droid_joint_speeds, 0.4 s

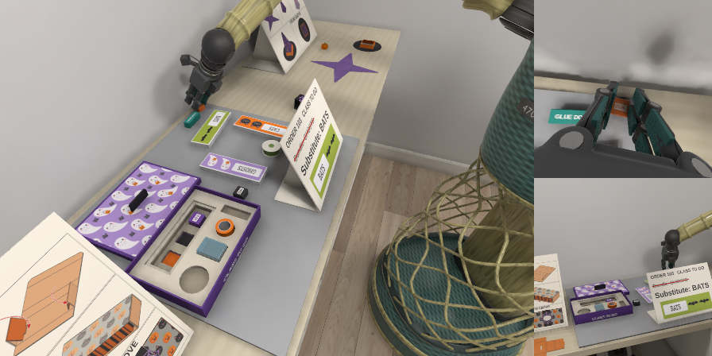R joints 111 48 46 92 68 59 93, 894 -451 43, 41 -34 -85, -64 -77 -1, 27. Torso joints 596. Base. Camera 760 438 561, -7 -70 -71, -99 12 -2

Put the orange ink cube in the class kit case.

[0.09, -0.02, 0.02, 0.05, 0.07, 0.09, -0.02, 1.00, 0.000, 0.000, 0.000, 0.000]
